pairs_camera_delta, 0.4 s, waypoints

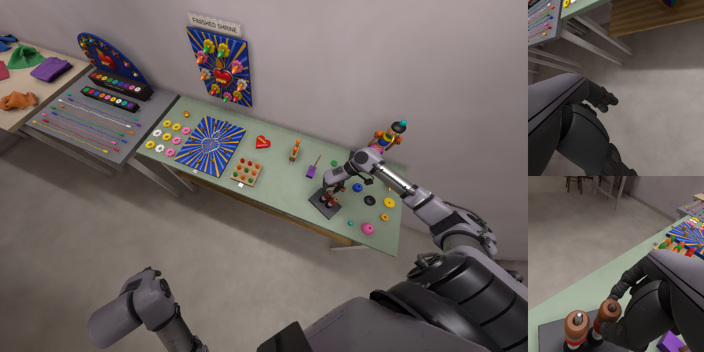R 296 74 802, 3 67 75, -100 3 2, 11, tips 15 27 124, 22 62 125, 5 44 63, -12 43 56, -28 41 51. L -345 371 558, -8 76 64, 42 61 -67, 96, tips 15 12 123, 26 -105 124, 5 -106 125, -16 -106 122, -40 -102 103. Base. Head -28 66. Camera 887, 0 -41 -91

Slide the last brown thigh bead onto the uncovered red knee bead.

R: position x=+0 y=+4 z=+8 rotation rx=+0.2 ry=+0.1 rz=-0.1 grip=-11 thumb thumb_x=+3 thumb_y=+13 thumb_z=-3 index index_x=-1 index_y=-13 index_z=-4 middle middle_x=+0 middle_y=+0 middle_z=+0 ring ring_x=+0 ring_y=+0 ring_z=+0 little little_x=+0 little_y=+0 little_z=+0 | L: position x=+0 y=+0 z=+0 thumb thumb_x=+0 thumb_y=+0 thumb_z=+0 | base forward=+0 left=+0 turn_left=+0.0
